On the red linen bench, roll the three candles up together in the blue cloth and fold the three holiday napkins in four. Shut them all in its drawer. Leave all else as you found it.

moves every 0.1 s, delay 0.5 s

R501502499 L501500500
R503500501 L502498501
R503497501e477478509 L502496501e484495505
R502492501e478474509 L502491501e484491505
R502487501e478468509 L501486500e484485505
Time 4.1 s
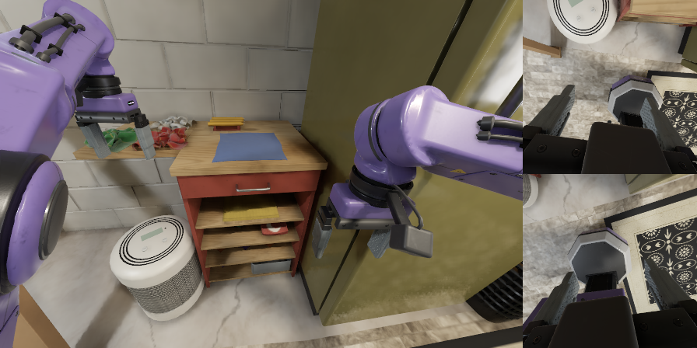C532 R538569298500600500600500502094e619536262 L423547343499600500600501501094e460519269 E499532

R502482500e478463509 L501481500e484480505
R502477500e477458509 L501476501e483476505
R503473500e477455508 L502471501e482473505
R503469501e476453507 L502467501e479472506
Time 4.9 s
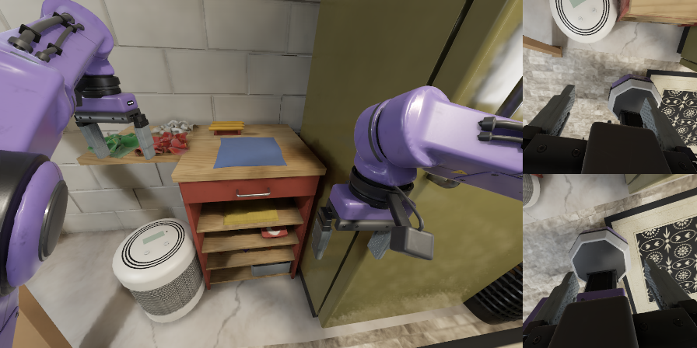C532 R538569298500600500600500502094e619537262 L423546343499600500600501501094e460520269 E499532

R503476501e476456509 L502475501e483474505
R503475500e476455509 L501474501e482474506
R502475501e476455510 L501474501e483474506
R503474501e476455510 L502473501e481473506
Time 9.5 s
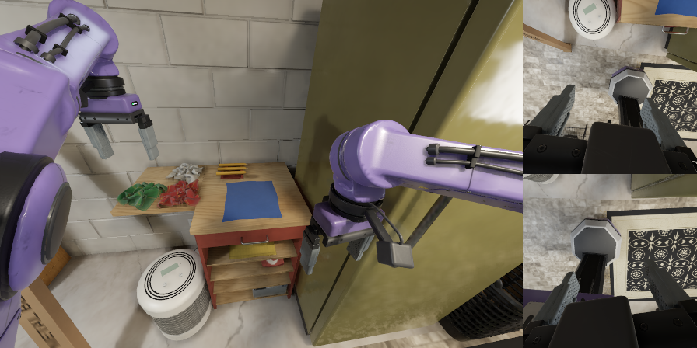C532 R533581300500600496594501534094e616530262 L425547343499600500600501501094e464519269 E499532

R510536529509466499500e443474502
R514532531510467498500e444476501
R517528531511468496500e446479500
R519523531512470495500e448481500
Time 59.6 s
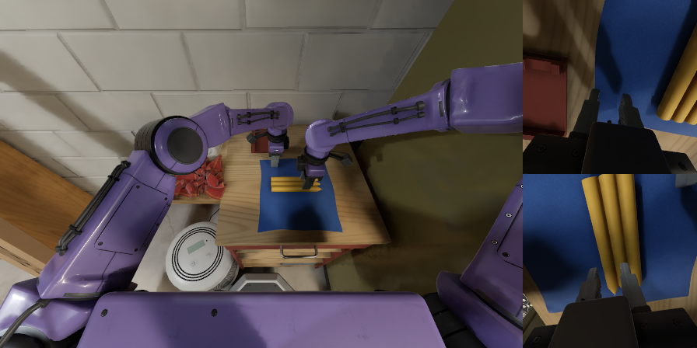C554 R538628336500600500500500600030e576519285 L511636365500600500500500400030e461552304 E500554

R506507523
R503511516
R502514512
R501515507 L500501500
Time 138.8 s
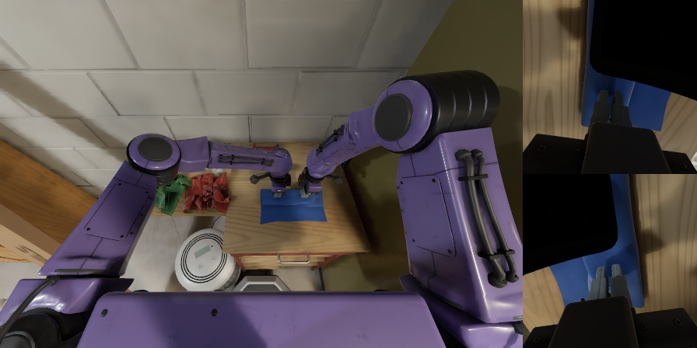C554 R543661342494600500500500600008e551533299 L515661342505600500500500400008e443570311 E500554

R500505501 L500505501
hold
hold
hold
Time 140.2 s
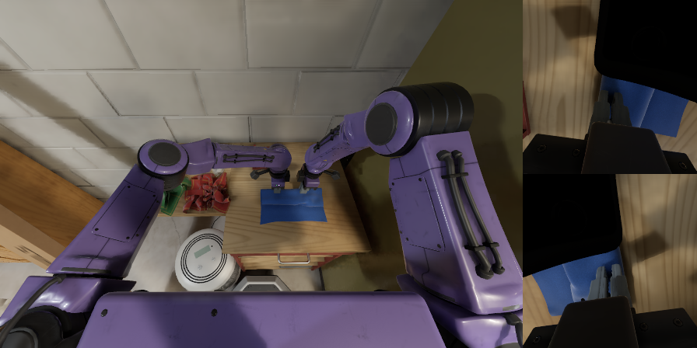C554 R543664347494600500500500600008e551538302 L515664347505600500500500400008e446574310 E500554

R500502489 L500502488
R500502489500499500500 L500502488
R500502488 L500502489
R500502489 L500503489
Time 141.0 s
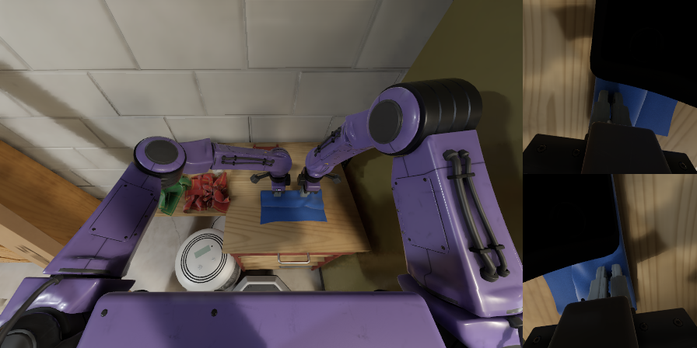C554 R543664343494600500500500600008e551536301 L515664342505600500500500400008e445571311 E500554

R500502489 L499502489
R500502488 L499502488
R500502488 L500502488
R500502488 L500502489
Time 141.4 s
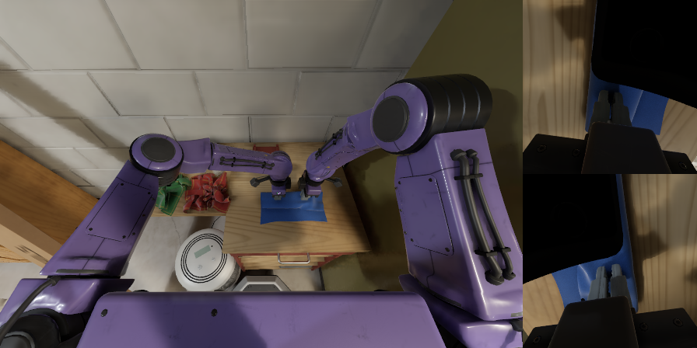C554 R543664338494600500499500600008e551534300 L515663338505600500500500400008e444569311 E500554

R500502488 L500502489
R499502488 L500501489
R499501488 L500501488
R500501488 L500501488
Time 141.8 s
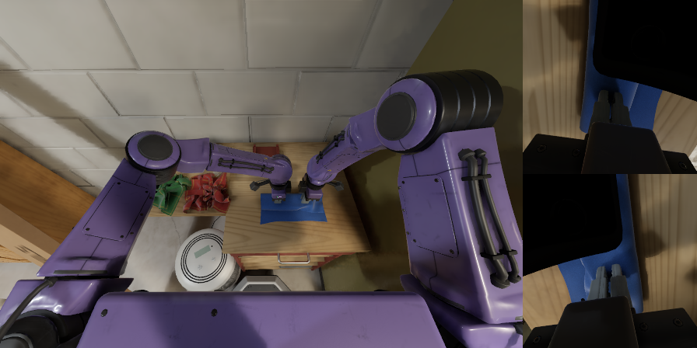C554 R544663334495600500499500600008e551532299 L515663334505600500500500400008e443567311 E500554

R500501492 L500501492
L500501495
hold
hold
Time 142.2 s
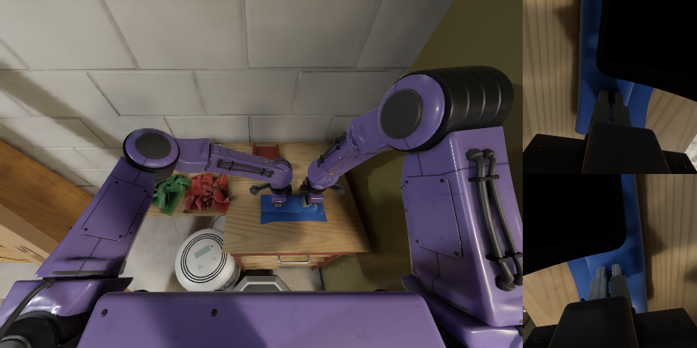C554 R543663331494600500499500600008e551531298 L515664331505600500500500400008e443566310 E500554

R500501500
hold
R500500500 L500500501
R500497501500501500500 L500497502
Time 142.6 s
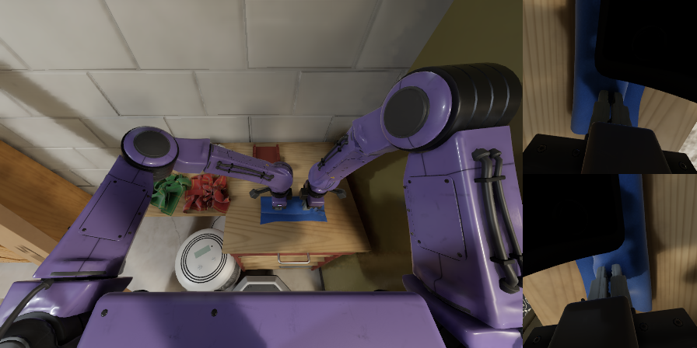C554 R543663328494600500499500600008e551530297 L515664328505600500500500400008e443565310 E500554

R499494503 L500493503
R499492504 L500491504
R499492507500501499500 L499492507
R500495512 L499495513
R500498518 L500498518
R500500521500500500500 L500500521
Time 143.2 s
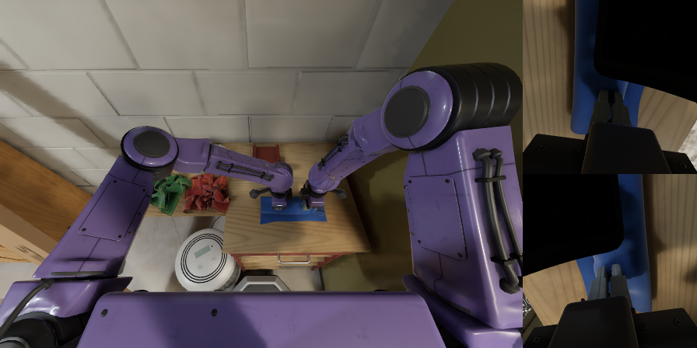C554 R543663327494600500500500600008e551530297 L515663328505600500500500400008e443565310 E500554

R500501520 L500501519
R501503514 L500503513
R500505507 L500505507e501510501
R500507503 L500506503500499500500
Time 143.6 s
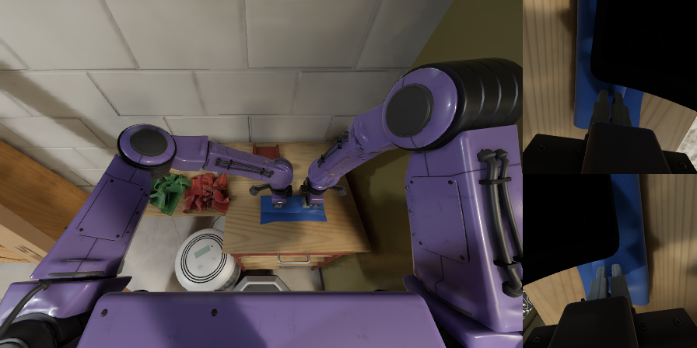C554 R543661330495600500501500600008e550529296 L515661330505600500500500400008e442564310 E500554

R500506501 L500506502
R500504501
hold
hold
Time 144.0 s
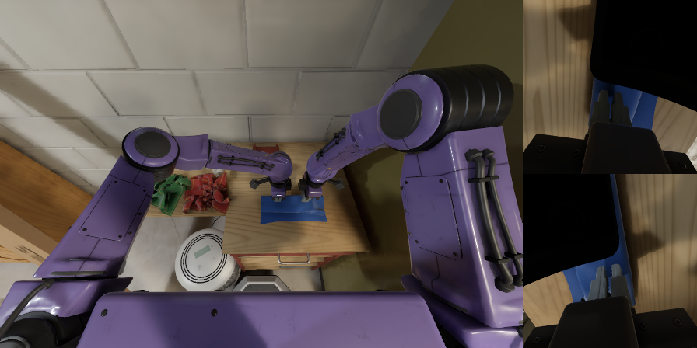C554 R543661336495600500501500600008e550532298 L515661336505600500500500400008e443566310 E500554

hold
hold
R500501500 L500501500
L500502500
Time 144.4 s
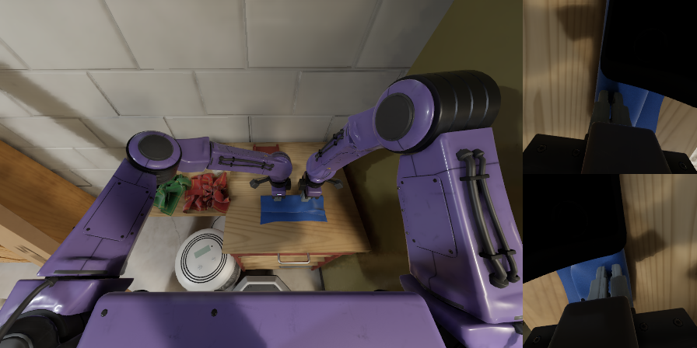C554 R543663337495600500501500600008e551533299 L515663337505600500500500400008e443568310 E500554

R500502500
R500502498 L500502498
R500502495 L500502495
R500501491 L500502492
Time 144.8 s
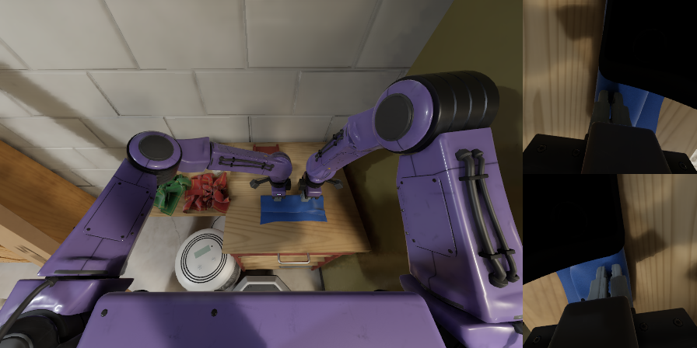C554 R543663337495600500501500600008e551533299 L515663337505600500500500400008e443568310 E500554

R500501489 L500501489
R500502488 L500501488
R500502488500500500497 L500502488
R500502487 L500502488
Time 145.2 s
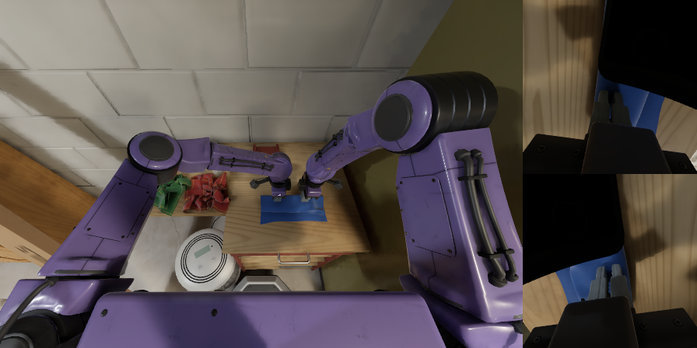C554 R543663337495600500501500600008e551534299 L515663337505600500501500400008e444568310 E500554

R500502487499500500508 L500502488
R500502488 L500501489
R500501489 L500501489
R500501489 L500501489
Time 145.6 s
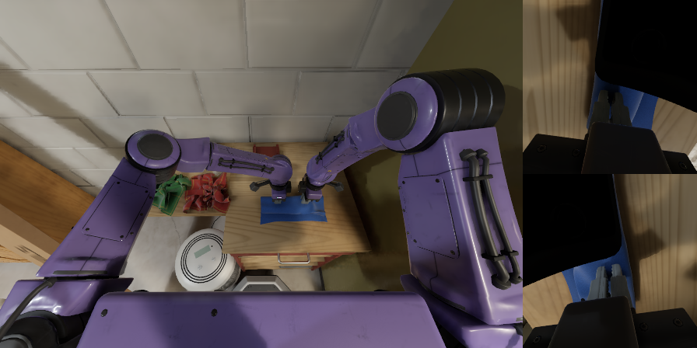C554 R543663334495600501501499600008e551532298 L515663334505600500500500400008e443566310 E500554

R500501488 L500501488
R500501487 L500501488
R500501488 L500501488
R500501488 L500501489
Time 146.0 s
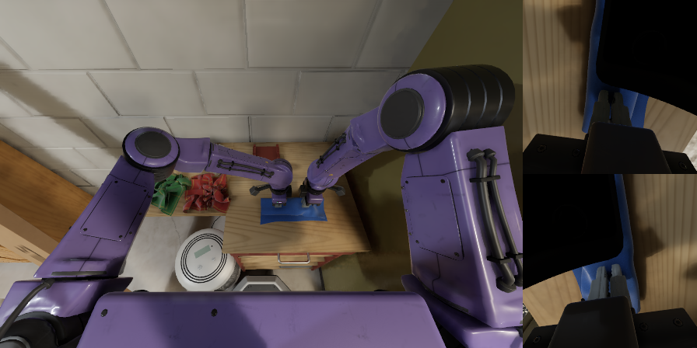C554 R543663329495600500501500600008e551531297 L515663329505600500501500400008e443565310 E500554

R499501489 L500501489
R499501488 L500501489
R500502488 L500501489
R500501488 L500502488
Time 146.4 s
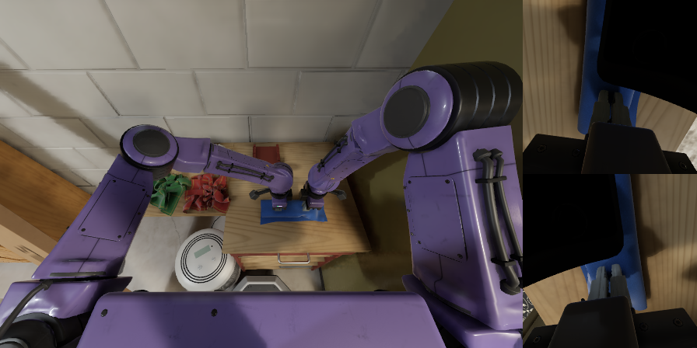C554 R543663326495600500501500600008e551530297 L515663326505600500501500400008e443564310 E500554

R500501488 L499502489
R500501490 L499501490
R500502493
L500501497
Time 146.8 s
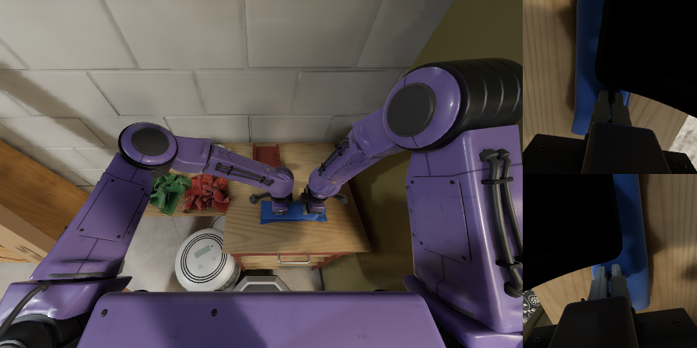C554 R543663322495600500501500600008e551529296 L515663322505600500501500400008e444562310 E500554

hold
hold
hold
R500498501 L500498502
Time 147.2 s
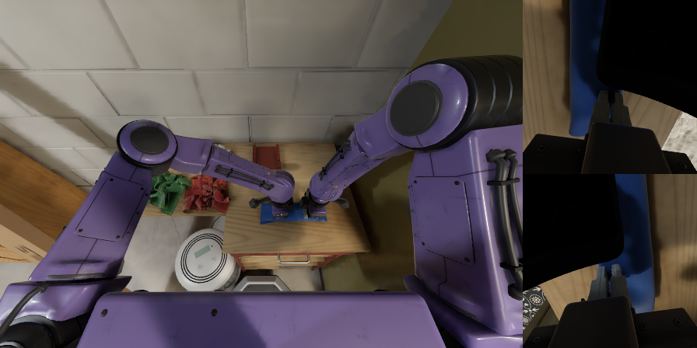C554 R543663318495600500501500600008e551528295 L515664318505600500501500400008e444561310 E500554

R500495502 L500494503500501499500
R500493504500499501500 L500492505
R500492506 L500491506
R500494511 L500494511
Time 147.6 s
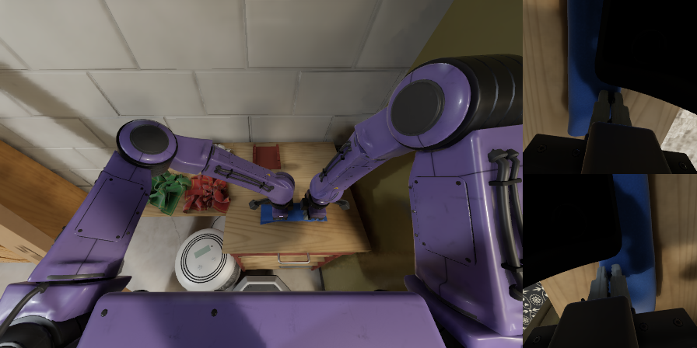C554 R543663318495600500501500600008e551528295 L515664318505600500500500400008e444561310 E500554

R500497517 L500497517
R500499522 L500499522
R500501523 L500500523
R500503518 L500502517
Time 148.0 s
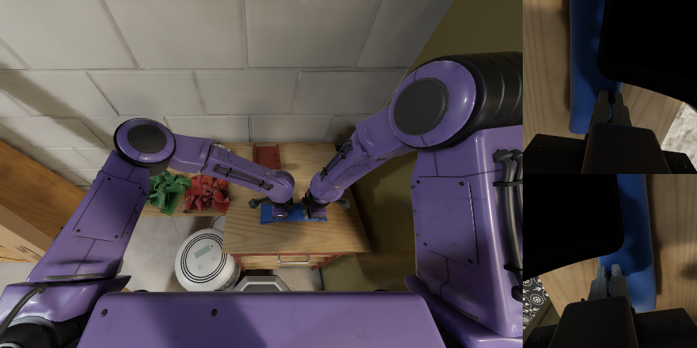C554 R543662318495600500500500600008e551527294 L515662318506600500500500400008e443560309 E500554

R500505510 L500505510e499508501
R500506504 L501506504e499508501
R500506501 L501507502500500500500
R499505501
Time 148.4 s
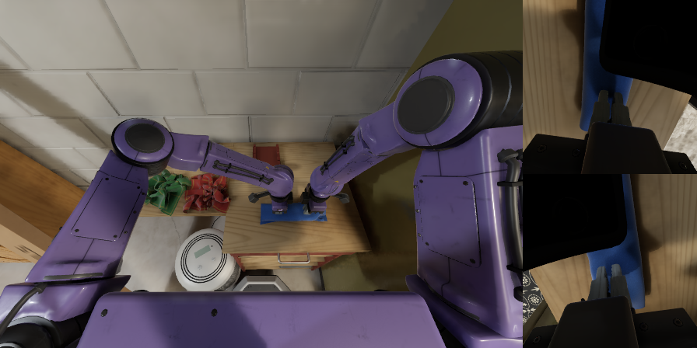C554 R543661324494600500500500600008e552527295 L515661324506600500500500400008e443561310 E500554

L500503500
hold
R500500500
hold
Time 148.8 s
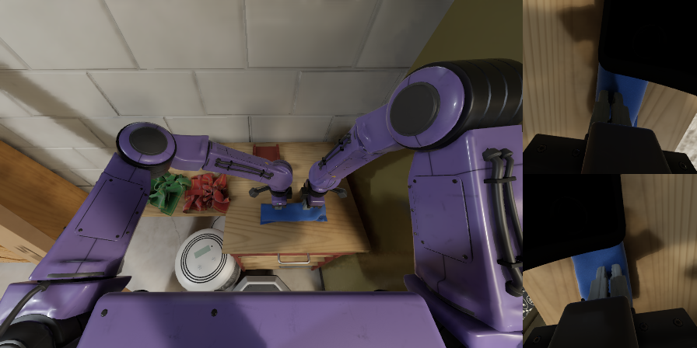C554 R543662327494600500500500600008e552529296 L515662328506600500500500400008e443563310 E500554

hold
hold
L500501500
R500501500
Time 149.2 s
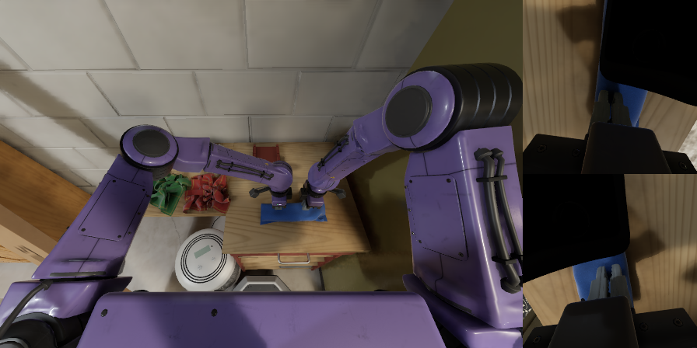C554 R543663328494600500500500600008e552530297 L515663328506600500500500400008e443564310 E500554

hold
R500501498 L500501498
R500501494 L500501495
R500501491 L500501491
R500501489 L500501489
R500501488 L500501489
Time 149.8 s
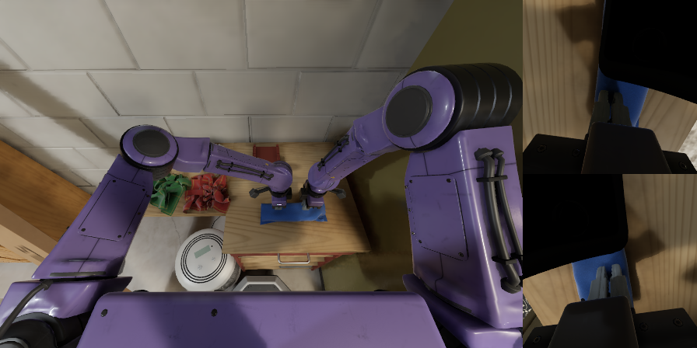C554 R543663328494600500500500600008e552530297 L515663328506600500500500400008e443564310 E500554

R500502489 L500501489
R500502489 L500501489
R500502488 L500502489
R500501488 L499502489
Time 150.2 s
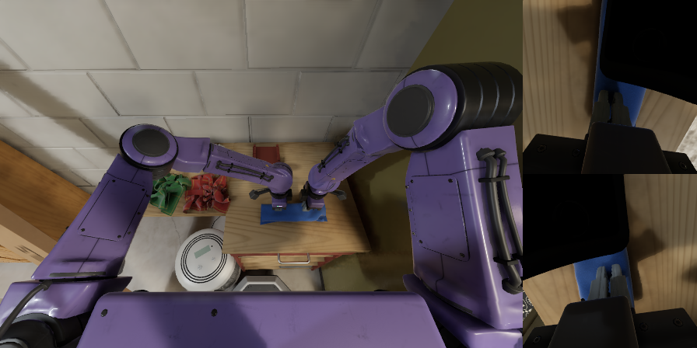C554 R543663325495600500500500600008e552530297 L515663325506600500500500400008e443563310 E500554

R500501488 L499501489
R500502489 L499501489
R500502489 L500501489
R499502489 L500501489
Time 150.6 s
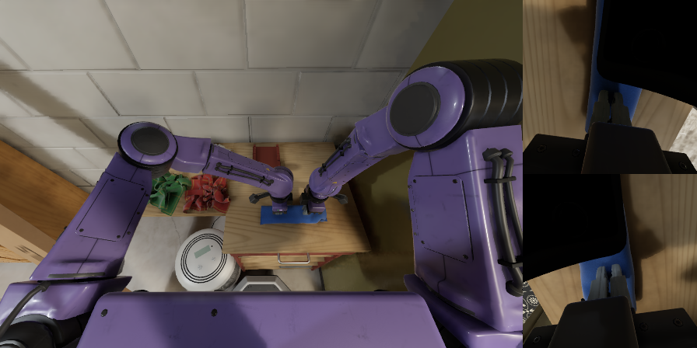C554 R543663322495600501500499600008e552529296 L516663322506600500500500400008e444562310 E500554

R499501488 L500501489
R499501488 L499501489
R500501488 L499502489
R500502488 L499502489
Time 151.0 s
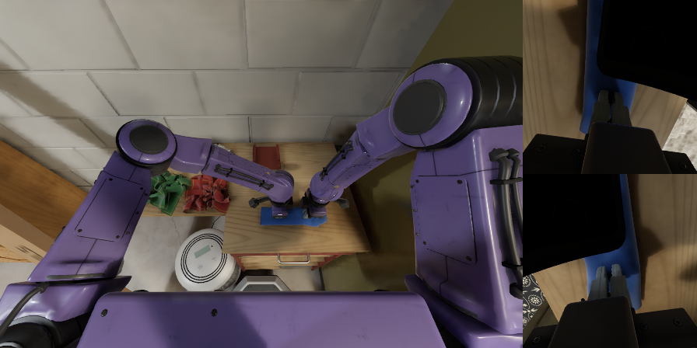C554 R543663319495600501500499600008e552528296 L515663319506600500499500400008e444561310 E500554

R500501489 L500501489
R500501489 L500501489
R500501489 L499501489
R500501489 L499502489
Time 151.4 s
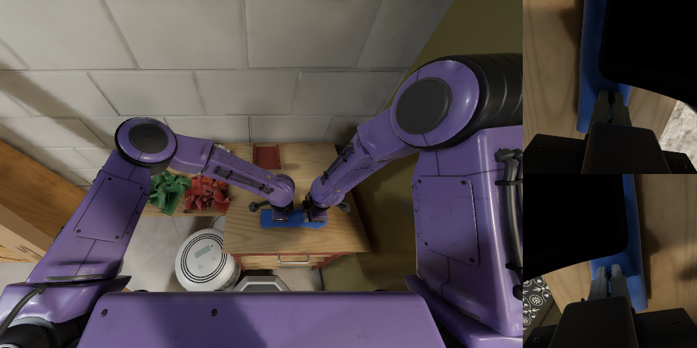C554 R543663315495600501500499600008e552527295 L515663315506600500500500400008e445559309 E500554

R500501488 L499501489
R499501491 L500501491
R499501494
hold
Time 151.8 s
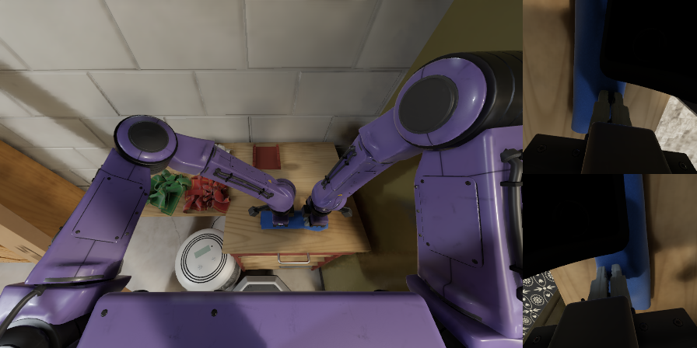C554 R543663311494600500500500600008e552526294 L516663311506600500499500400008e445558309 E500554

hold
hold
hold
R500497502500500500511 L499497499501500500506
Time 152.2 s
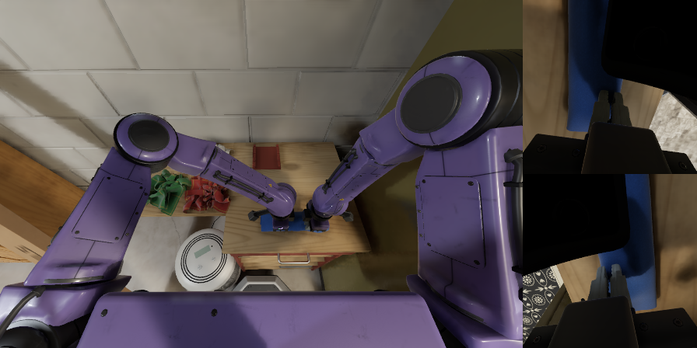C554 R543664307494600500500500600008e552526294 L515664308506600500500500400008e446556309 E500554

R500494503500500499521 L497494499502500501511
R500490505 L496490499504500501500
R499487505499501499511 L496488499505500502505
R499487505500501499500 L496487499
R499489504 L497489499504500501500
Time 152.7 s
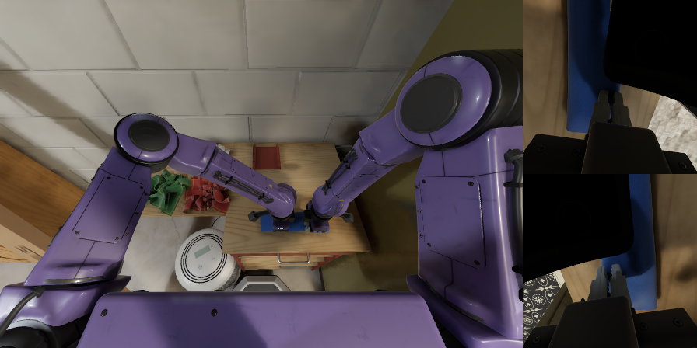C554 R543664307494600500500500600008e552526294 L515664307506600500500500400008e447556308 E500554

R500493503500500499500
hold
hold
L500500500
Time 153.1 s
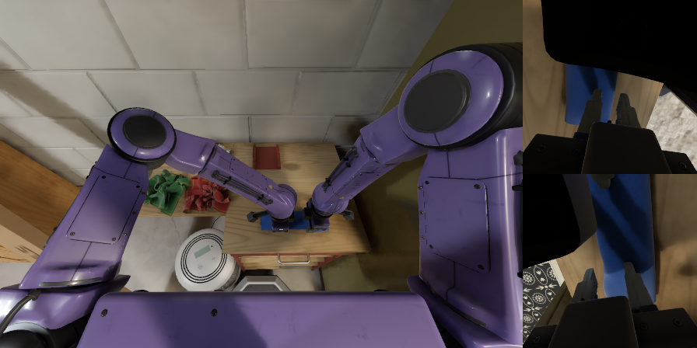C554 R543661308495600500500500600040e551524292 L514661307505600503500503400024e447552307 E500554

hold
hold
R500500500
R500500502 B498500500
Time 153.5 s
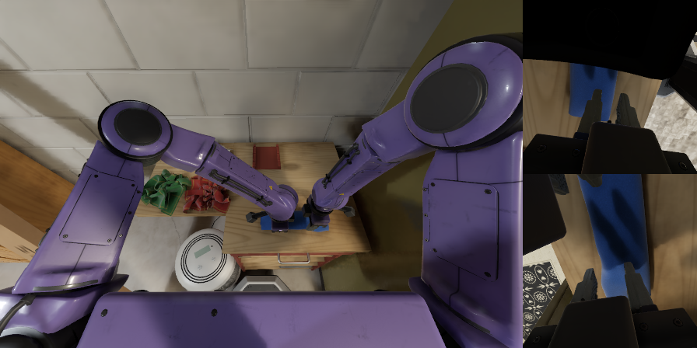C554 R543658309496600500501500600040e550522290 L514658307504600507500507400024e447549306 E500554

R500500504 B496500500
R500500506 B494500500
R500500508 B493500500
R500500510 B491500500
R500500513 B489500500
R500500514 B488500500
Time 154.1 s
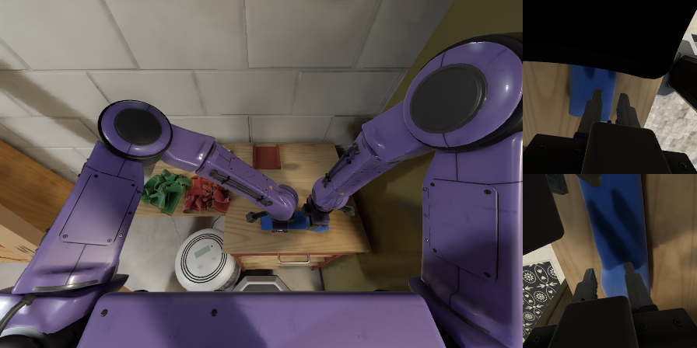C554 R543658310497600500500500600040e550522289 L514658307504600507500507400024e447549306 E500554

R500500516 B487500500
R500500517 B486500500
R500500519 B484500500
R500499520 B484500500
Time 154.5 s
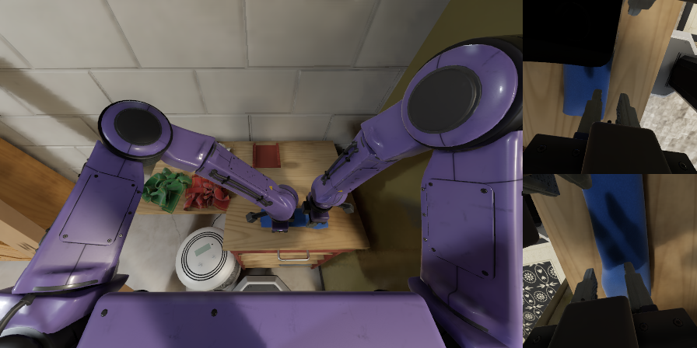C554 R543658312497600500500500600040e550522290 L514658307504600507500507400024e447549306 E500554

R499499520 B484500500
R499500521 B483500500
R500500521 B483500500
R500500521 L500500500 B483500501
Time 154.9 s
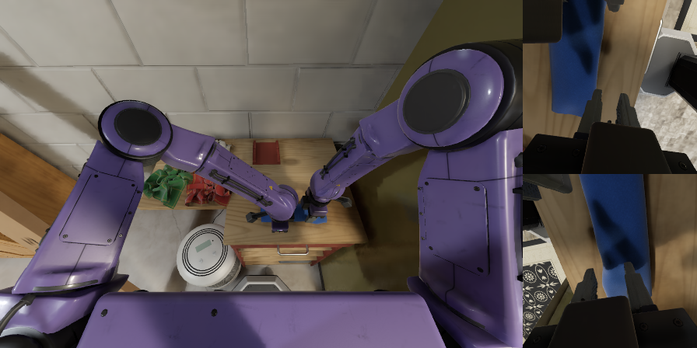C554 R543658318497600500501500600040e550524291 L514658307504600507500507400024e447549305 E500554

R500500519 B483500499
R501500516 L501500498 B482500498
R502499513 L502499495 B484500498
R502498512 B486500498
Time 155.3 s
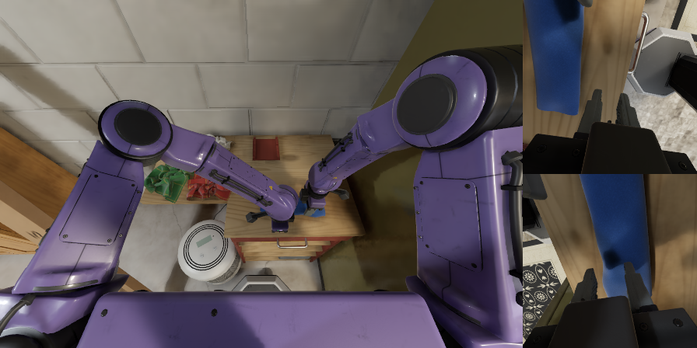C554 R543658324497600500500500600040e550525293 L514658307504600507500507400024e447549306 E500554

R501500515 B489500500
R499503518 L499502505 B491500501
R497502517 L498502506499499500500 B494500502
R498500511 L498501502 B495500502
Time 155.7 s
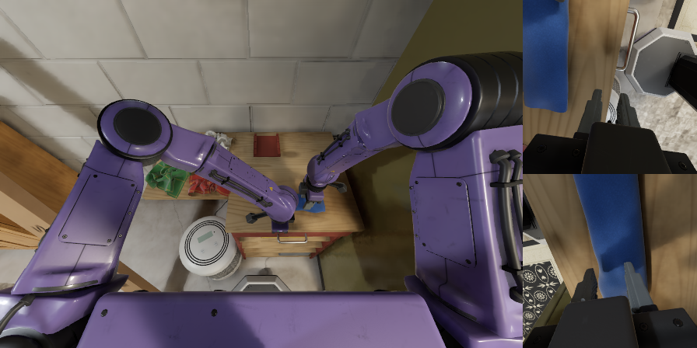C555 R543658330497600499500501600040e551528291 L514658305504600506499506400024e448549303 E500554

R499498505 L499499498 B496500501
R500499502 L500499497 B497500500
R501500502
L501501501
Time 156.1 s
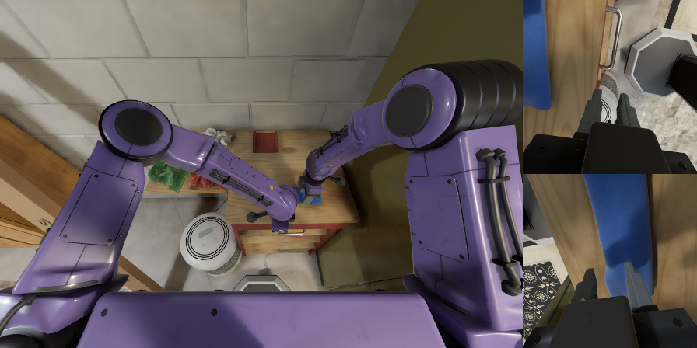C554 R543658337497600500500500600040e551530297 L514658307504600507500507400024e448549307 E500554

hold
hold
hold
hold
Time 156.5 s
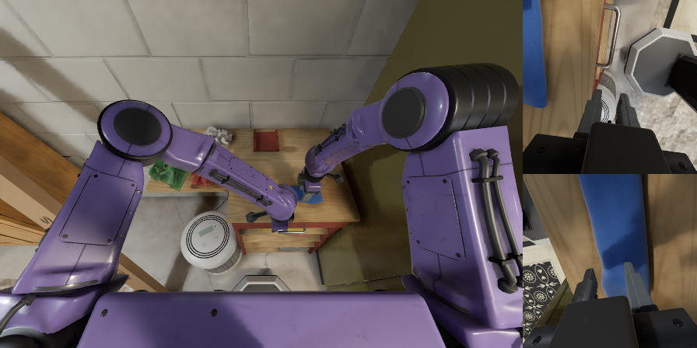C554 R543658340497600500500500600040e551531298 L513658307504600507500507400024e447549307 E500554

hold
hold
R499500501500500500508 L501504499503500500503
R498499501500500499516 L503507496506500501505
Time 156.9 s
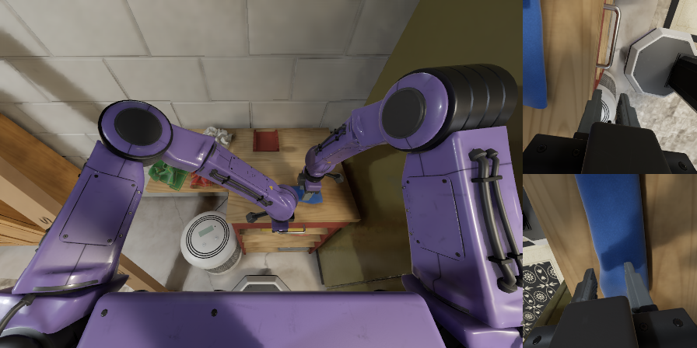C554 R543658339497600500500500600040e551531297 L514658307504600507500507400024e448549306 E500554

R496497502 L505512493510500501500
R495497502500500499508 L506514493512500501503
R494496503500500499500 L507517492514500501500e532503492
R494497504500500499508 L508519492515500501500e530511494
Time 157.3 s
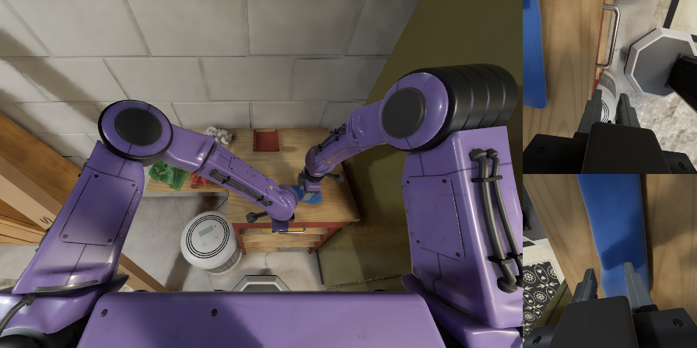C554 R543658340497600500500500600040e551531297 L514658307504600507500507400024e448549306 E500554

R493497504500500498500 L508520492515500501500e527521497
R493497504500499498508 L508521492515500501504e526526497
R492497503 L509520494513499501500e521530499
R492498502500500500503 L510520495512500501500e517533500
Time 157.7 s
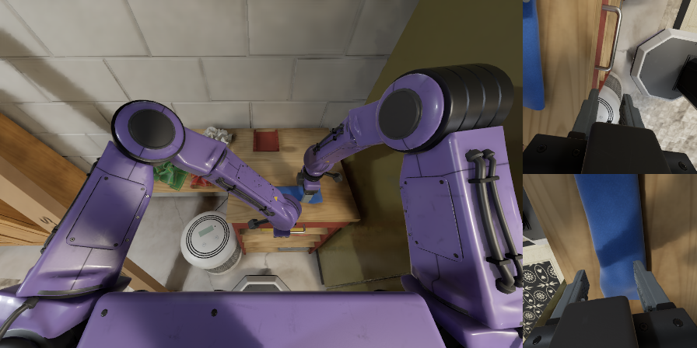C554 R542657340498600500501500600064e550531297 L515661305503599516500516401032e455547304 E500554

R491499502500500500500 L511520499509500500500e510535502
R490501502500500500503 L511522502507500500500e506535502
R488502502 L511523506506500500500e501538503
R487502502500500500503 L511523509505500500500e500540501
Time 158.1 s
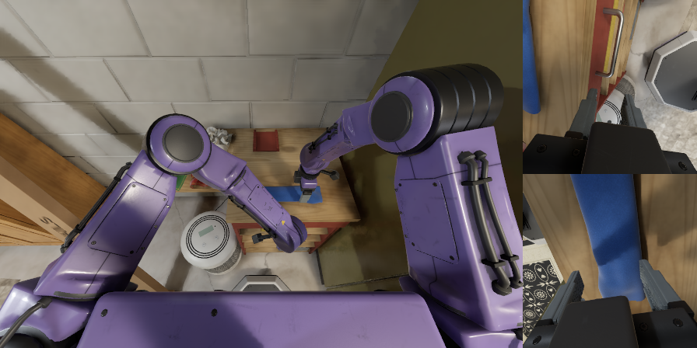C554 R539656342500600500500500600080e546531296 L518669302501594535500535406036e466555302 E500554

R487502501 L512522511504500500500e495539502
R487502501500500500503 L511521512504500500500e495538500
R489502501 L510518511e496530499
R491502501 L507515509e498523498
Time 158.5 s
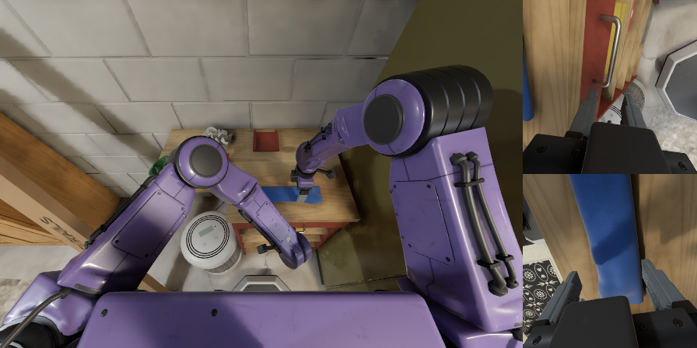C554 R537656342500600500500500600086e544531296 L521675302500590543500543410036e469565303 E500554

L504509506502500499500e497515499
L502504503
hold
L501500500500500500500
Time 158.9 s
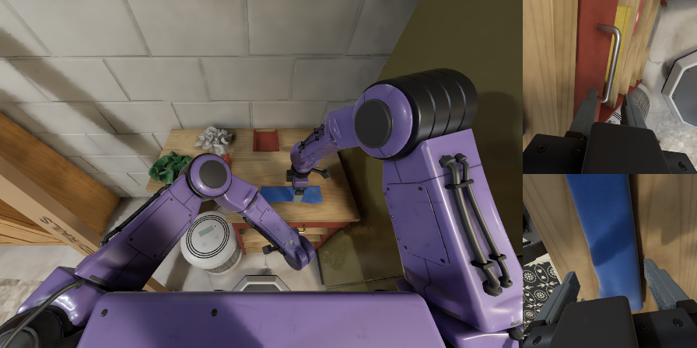C554 R532657343500600500500500600092e542532296 L525683305500588548500548412036e468578303 E500554

hold
hold
hold
L500503502500500500497e498505500
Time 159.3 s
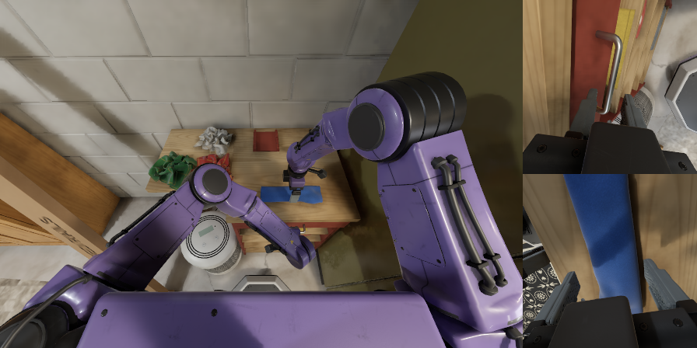C554 R530657343500600500500500600092e540533296 L527687308500587550500550413036e468584303 E500554

L500507505500500500495e495511500
L500512507e490519500
L499514508e488524499
L500514508e489523498
